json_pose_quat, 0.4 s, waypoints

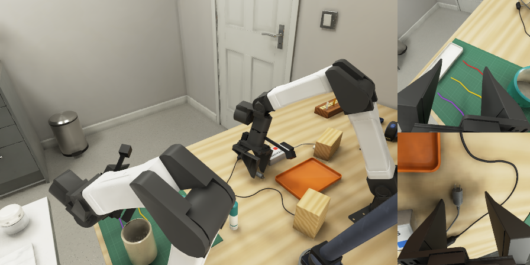R 354 -79 24, -5 33 -94, -41 85 33, 67. L 368 313 177, 71 -53 -46, -70 -57 -43, 68. Camera -211 353 644, 78 -31 -54, -41 -91 -8
{"right": {"position": [0.354, -0.079, 0.024], "rotation": [0.010, -0.210, 0.962, 0.171], "gripper": 0.067}, "left": {"position": [0.368, 0.313, 0.177], "rotation": [0.033, 0.718, -0.465, 0.517], "gripper": 0.068}}

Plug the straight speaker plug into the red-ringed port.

{"right": {"position": [0.354, -0.079, 0.025], "rotation": [0.011, -0.210, 0.963, 0.170], "gripper": 0.075}, "left": {"position": [0.368, 0.312, 0.177], "rotation": [0.035, 0.718, -0.466, 0.516]}}
